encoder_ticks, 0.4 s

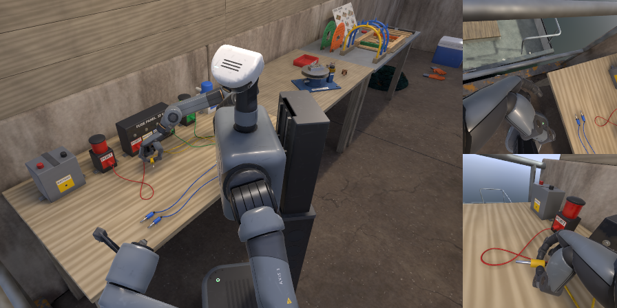R joints -47 73 25 120 -89 37 -168, 396 -332 64, 2 41 -91, 99 -10 -3, 3, tips 17 31 108, 25 57 109, 6 45 63, -14 43 56. L joints -13 60 35 123 -83 100 -99, 365 266 240, -12 -84 -52, -57 -37 74, 48, tips 17 -2 124, 28 -90 125, 6 -44 75, -13 -40 66. Torso joints 627. Base. Camera 184 720 898, -10 -78 -61, -99 12 0
1510,2874,2328,3409,1030,2464,141,3,17,31,108,25,57,109,6,45,63,-14,43,56,1897,2728,2449,3446,1104,3181,920,48,17,-2,124,28,-90,125,6,-44,75,-13,-40,66,627,0,0,2048

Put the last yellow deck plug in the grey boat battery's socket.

1503,2868,2333,3412,1031,2464,136,0,19,39,104,24,49,104,6,45,63,-13,42,57,1895,2726,2455,3452,1106,3183,923,49,17,-3,124,27,-91,125,6,-44,75,-13,-40,66,627,36,0,2068
